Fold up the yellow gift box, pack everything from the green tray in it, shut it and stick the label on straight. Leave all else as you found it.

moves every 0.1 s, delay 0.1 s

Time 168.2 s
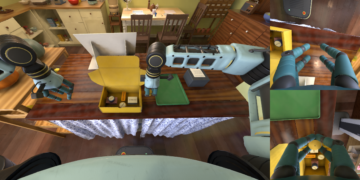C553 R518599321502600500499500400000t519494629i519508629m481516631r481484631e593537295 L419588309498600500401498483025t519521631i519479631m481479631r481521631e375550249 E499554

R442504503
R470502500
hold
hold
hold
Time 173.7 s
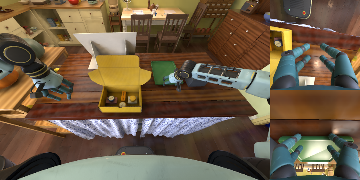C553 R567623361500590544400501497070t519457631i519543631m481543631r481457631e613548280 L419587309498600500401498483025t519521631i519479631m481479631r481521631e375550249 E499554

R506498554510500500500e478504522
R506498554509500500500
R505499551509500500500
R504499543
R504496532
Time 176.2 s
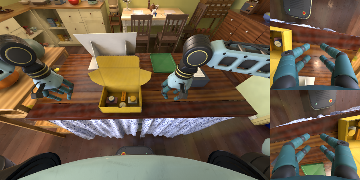C553 R545588309502600501402501517025t519479632i519521631m481521631r481479631e614533276 L419588309498600500401498483025t519521631i519479631m481479631r481521631e375550249 E499554

R501500498
B499501500
B493506500
B482516500
B471526500
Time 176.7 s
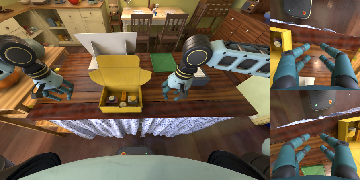C553 R544588308501600500402501518025t519479631i519521631m481521631r481479631e613533276 L418588308497600499401497483025t519521631i519479631m481479631r481521631e375550248 E499554

B464532500
B462534500
B466530500
B476522500
B489510500
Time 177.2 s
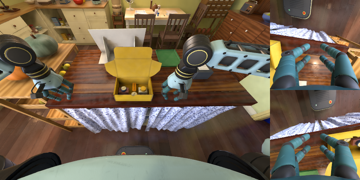C553 R545588309502600501402502518025t519479631i519521631m481521631r481479631e617534280 L419588309498600500401498483025t519521631i519479631m481479631r481521631e378551252 E499554

hold
hold
hold
hold
hold
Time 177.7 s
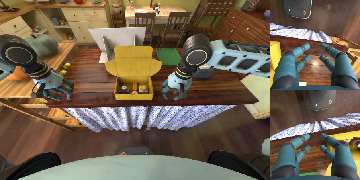C553 R545588308501600500402501518025t519479631i519521631m481521631r481479631e613534275 L418588308498600500401498483025t519521631i519479631m481479631r481521631e374550249 E499554

hold
hold
hold
hold
hold
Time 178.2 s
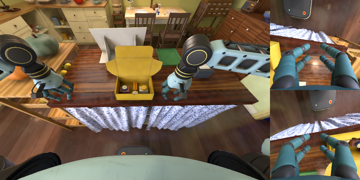C553 R545588308501600500402501518025t519479631i519521631m481521631r481479631e613533276 L418588309498600500401498483025t519521631i519479631m481479631r481521631e375550249 E499554

hold
R500498499 L500498499
R501494499e500495501 L501494499e500495501
R501487499e500487501 L501487499e500487501
R501479499e500478500 L501478499e500478501
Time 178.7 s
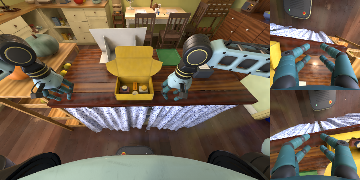C553 R545588308501600500402501518025t519479631i519521631m481521631r481479631e614534276 L419588309498600500401498483025t519521631i519479631m481479631r481521631e375551249 E499554

R500472498e499473500 L500471499e500474502
R500467499e499472500 L500467499e501474503
R500469499e499473500 L500469499e501475503
R500474499e499476501 L501474499e500477502
R501477499e500477501 L501476499e500477501
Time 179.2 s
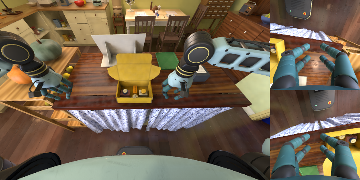C553 R545586308501600500402501518025t519479631i519521631m481521631r481479631e614534276 L418586309498600500401498483025t519521631i519479631m481479631r481521631e375551250 E499554

R501475499e500475501 L501474499e500476501
R501473499e500473500 L500472499e500474501
R500474499e500474501 L500474498e500474501
R500475499e500474501 L500476498e500474500
R500479499e500475501 L501480499e500473499
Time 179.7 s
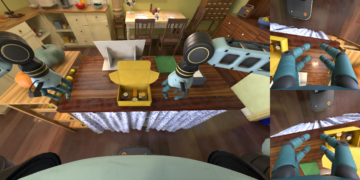C553 R545587308501600500402501518025t519479631i519521631m481521631r481479631e614534276 L418586309498600500401498483025t519521631i519479631m481479631r481521631e375552250 E499554

R501486499e500482501 L501485499e499480500
hold
hold
hold
hold
E501494
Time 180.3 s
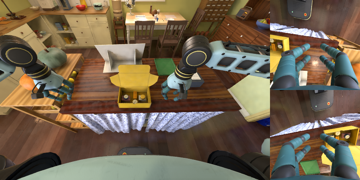C553 R545589308501600500402501518025t519479631i519521631m481521631r481479631e614534276 L419588309498600500401498483025t519521631i519479631m481479631r481521631e375551249 E499554

E502486
E503483
hold
hold
hold
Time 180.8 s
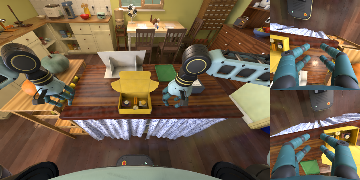C550 R546590307501600500402501519025t519479631i519521631m481521631r481479631e614535274 L419589308498600500401498484025t519521631i519479631m481479631r481521631e375552249 E500550

hold
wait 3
R498497509501486502500 L516505513505512496500
R496496520502473504500 L532511527510523491500
R494495528503463505500 L543516538514531488500
R494495531504460505500 L546517542515533487500
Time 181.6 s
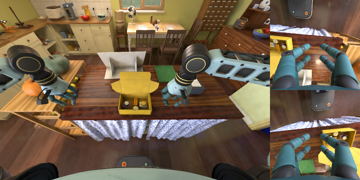C549 R545589310499600501400499505025t519479631i519521631m481521631r481479631e614536275 L424591313502600504400502496025t519521631i519479631m481479631r481521631e376553253 E500550

R494494530504459505500e492500509 L546516542516534487500
R493494530504460506500 L545515541516535487500
R492494530504460506500 L539514540515536488500
R489494532504460505500 L531513541513536491500e517517528
R484493535504459504500 L523511542512537494500e520513531
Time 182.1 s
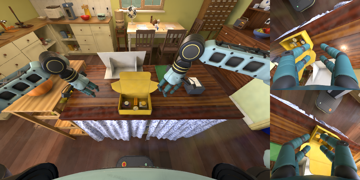C550 R542587324490599502416492446025t519479631i519521631m481521631r481479631e610536279 L444598331527595517414516548025t519521631i519479631m481479631r481521631e381562264 E500550

R478492539503460502500 L516510542510538497500
R469491542503463500500 L510509541509539499500
R460490543502468497500 L506508540509539501500
R455490541502473495500e433493533 L503507539509538502500
R453490539503476494500e427493528 L502506536508536502500
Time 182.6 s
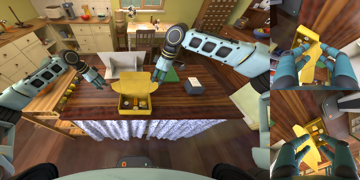C550 R531583341487599497460493409025t519479631i519521631m481521631r481479631e594536292 L451602349541591509456511589025t519521631i519479631m481479631r481521631e392567278 E500550

R453490538503478494500e420494521 L502504524506525502500
R455492536503479494500
R462502529503483495500 L501499502502504501500
R470512521503487496500
R483513512502492497500
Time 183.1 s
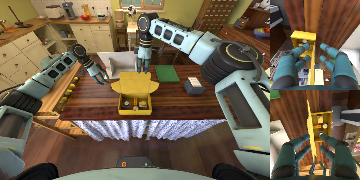C550 R512580358497600496492495400025t519479631i519521631m481521631r481479631e561535300 L452604359541591501488504599025t519521631i519479631m481479631r481521631e402566287 E500550

R493508505
hold
hold
L502499498
hold
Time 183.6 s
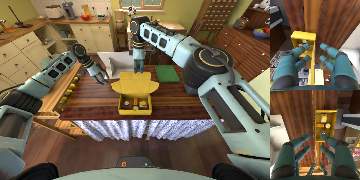C550 R507584362500600497499497400025t519479631i519521631m481521631r481479631e550537300 L452604359540591501488504599025t519521631i519479631m481479631r481521631e402566287 E500550

hold
R501499497
R502499496
L501499498
hold
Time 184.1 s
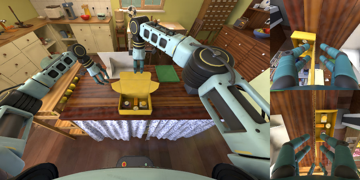C550 R507584362500600497499497400025t519479631i519521631m481521631r481479631e551537300 L452604359541591502488504599025t519521631i519479631m481479631r481521631e402566287 E500550

hold
hold
R501512498
R502523498t500504501i500495500m500495500r500505500
R502521498
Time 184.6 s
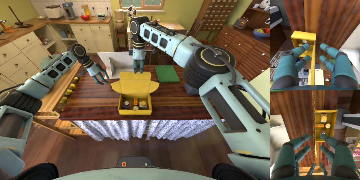C550 R507584362500600497499497400025t519479631i519521631m481521631r481479631e551538300 L452604359541591502488504599025t519521631i519479631m481479631r481521631e402566287 E500550

R502511498t500504500i500495500m500495500r500506500
Rt500506500i500495500m500495500r500506500
Rt500506500i500495500m500495500r500506500
Rt500505500i500495500m500495500r500506500
Rt500506500i500495500m500495500r500506500
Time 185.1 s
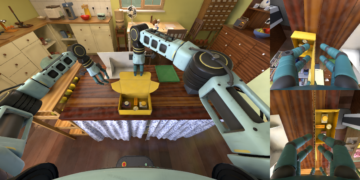C550 R507590362500600497499497400011t519486631i519514631m481514631r481487631e552540301 L452604359541591502488504599025t519521631i519479631m481479631r481521631e402566287 E500550

Rt500506500i500495500m500495500r500506500
Rt500506500i500495500m500495500r500506500
Rt500505500i500495500m500495500
Rt500505498i500492497m500493497r500507497
Rt500514492i500478488m500478488r500521488
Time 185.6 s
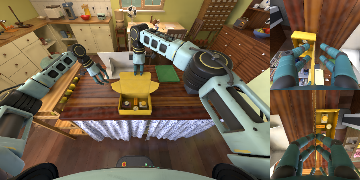C550 R507590362500600497499497400000t519493632i519509632m481509632r481493632e552540301 L452604359541591502488504599025t519521631i519479631m481479631r481521631e402566287 E500550

Rt500523485i500467476m500467477r500533476
Rt500524483i500464472m500465473r500535472
R502499497502500500500i500465473r500534473
R502499493508500500500t500523485m500466474
R502499487516500500500r500534474e540489501
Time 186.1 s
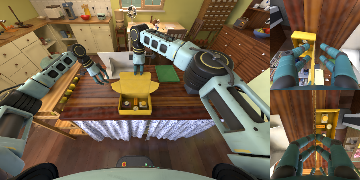C550 R507590362500600498499498400000t519495630i519507631m481507631r481495631e553540301 L452604359541591501488504599025t519521631i519479631m481479631r481521631e402566287 E500550

R503500483520500500500e546484497
R503501481522500500500e541486495
R502502481522500500500e533488494
R501504482522500500500e527490493
R501505483522500500500
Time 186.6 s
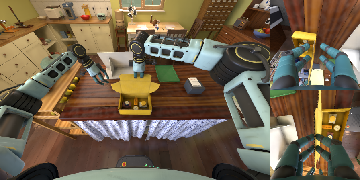C550 R507591356501596529499529404000t519494630i519507631m481507630r481494631e571535300 L452604359541591502488504599025t519521631i519479631m481479631r481521631e402566287 E500550

R501507484522500500500
R501508485522500500500i500467475m500467476r500535473
R501509486522500500500
R501511487522500499500 L501500500
R501513489523500499500i500468477m500468477
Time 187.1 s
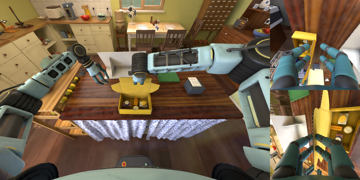C550 R507592351501580560499560420000t519493631i519506630m481506630r481493631e578531298 L452604359541591502488504599025t519521631i519479631m481479631r481521631e402566288 E500550

R501514490523500499500
R501516492522500500500
R501517493522500500500m500469478r500536472
R501518494522500500500
R501517495523500499500e477514508
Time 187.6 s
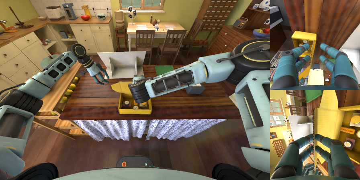C549 R507596347501555584499584445000t519493631i519506630m481506630r481493631e576532299 L452604360541591502488504599025t519521631i519479631m481479631r481521631e402566289 E500550

R501517495523500499500
R501518495522500499500
R501520496522500500500
R501522497521500500500
R501522499521500500500
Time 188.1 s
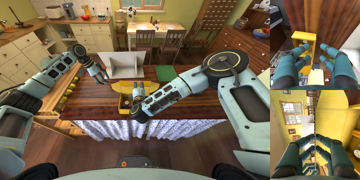C550 R507602345501524597499597476000t519494630i519506630m481506630r481494631e566540302 L452604360540591502488504599025t519521631i519479631m481479631r481521631e402566288 E500550

R501522501521500499500e477538501 Le501499501
R501521503522500499500i500467475m500467476e483544499
R501521505522500499500e486548496
R501520506521500500500e490549493
R501519508521500500500e491547491
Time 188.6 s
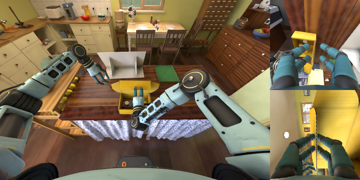C550 R507611346501490600500600510000t519495630i519507631m481507631r481495630e557557302 L452605360540591502488503599025t519521631i519479631m481479631r481521631e402566288 E500550

R501517508518500499500i500465474m500466474r500534474e495542490
R501507504505500499500e510523495
R501496498489500499500e528503500
R501486494478500500500t500522487i500465473m500465473r500533475e539490503
R501481493474500500500e542488501
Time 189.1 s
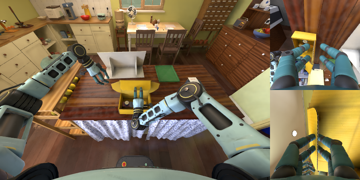C550 R507613348501481598500598519000t519495629i519508631m481508631r481495630e559570300 L452604359541591502488504599025t519521631i519479631m481479631r481521631e402566288 E500550

R501477494474500500500
R501475496474500500500
R501475498475500500500
R501476500476500500500t500516491i500471481m500472481r500526483
R501483500484500500500t500506497i500489495m500490495r500510495
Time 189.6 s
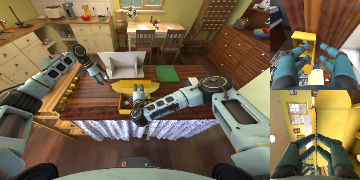C550 R507604346502521598500598479000t519495629i519507631m481507631r481495630e574562300 L452605359541591501488504599025t519521631i519479631m481479631r481521631e402566288 E500550

R500491500492500500500t500499500i500501500m500502500r500499500
R501497499t500497500i500504500m500504500r500497500
Rt500496500i500505500m500505500r500496500
Rt500486501i500513500m500513500r500486500
Rt500486501i500511500m500511500r500486500
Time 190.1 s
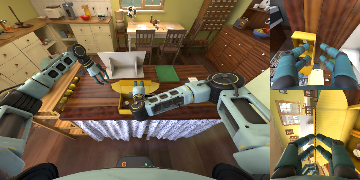C550 R507601346501531595500595469005t519491630i519512631m481512631r481491630e578558300 L452605359541591502488504599025t519521631i519479631m481479631r481521631e402566288 E500550

Rt500491501i500508500m500508500r500490500
Rt500497500m500503500
hold
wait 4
R501500500
hold
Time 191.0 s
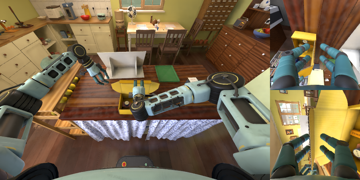C550 R507601346502531595500595469026t519479631i519521631m481521631r481479631e578558300 L452605359541591502488504599025t519521631i519479631m481479631r481521631e402566288 E500550

hold
hold
R501491484498500500500
R503484470495500502500
R515485470486504509500
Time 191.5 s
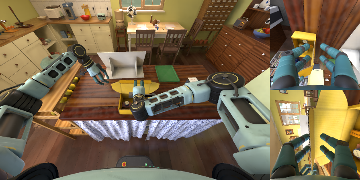C550 R507601345502532595500595468026t519479631i519521631m481521631r481479631e578558300 L452605359541591501488504599025t519521631i519479631m481479631r481521631e402566287 E500550

R530491481478510518500
R542497492472514524500
R548499497470516527500
R550500498469517528500
R550500498469517529500
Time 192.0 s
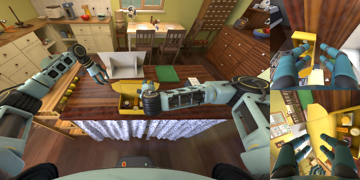C550 R519598337501560580471577443026t519479631i519521631m481521631r481479631e595557293 L452605359541591502488504599025t519521631i519479631m481479631r481521631e402566288 E500550

R549501498468517529500
R549501499468516529500
R550501502467513528500
R550502509468507527500
R544504523473493521500
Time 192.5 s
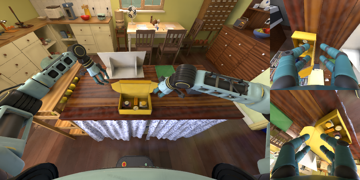C550 R540600336484588544433523429026t519479631i519521631m481521631r481479631e616556274 L452604359541591502488504599025t519521631i519479631m481479631r481521631e402566288 E500550

R534506536481477515500
R519506544491464508500
R507506546500458502500e465504543
R500507545506456499500e458501545
R498506541508458497500
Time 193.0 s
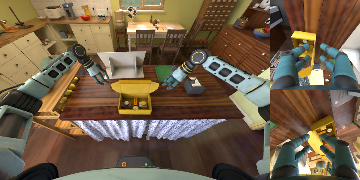C550 R553602350458590508460489409026t519479631i519521631m481521631r481479631e612558278 L452605359540592502488504599025t519521631i519479631m481479631r481521631e401566288 E500550

R498504527506471498500
R499502512504485498500
hold
hold
hold
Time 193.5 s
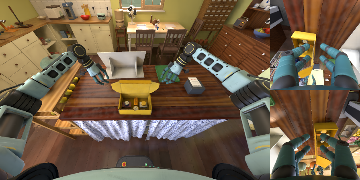C550 R553604361458591497498496400026t519479631i519521631m481521631r481479631e600558289 L452604359540591502488504599025t519521631i519479631m481479631r481521631e402566287 E500550

R496509495503501499500 L505509497502499500500
R491518492505502499500 L509519495505499500500
R488523491 L512524495505499500500
R489523493503501500500 L512523496
R490522496 L511522499
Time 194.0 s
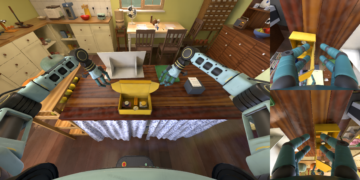C550 R551609359460592502497501400026t519479631i519521631m481521631r481479631e602560287 L454609358540591505487500599025t519521631i519479631m481479631r481521631e400569285 E500550

R491520499 L509520500
R494513500 L506513500
R497506499
L501501498
Rt500504501i500494500m500495500r500504501 Lt500494500i500505500m500505500r500495500
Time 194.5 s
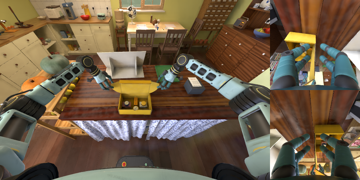C550 R547617359460591503496502400026t519479631i519521631m481521631r481479631e601563287 L458617358540591506487499599025t519521631i519479631m481479631r481521631e402572285 E500550

hold
Rt500505500i500494500m500495500r500504500 Lt500494500i500505500m500505500r500495500
Rt500506500i500494500m500495500r500505500 Lt500494500i500505500m500505500r500495500
Rt500506500i500494500m500495500r500506500 Lt500494500i500505500m500505500r500495500
Rt500506500i500494500m500495500 Lt500494500i500505500m500505500r500495500
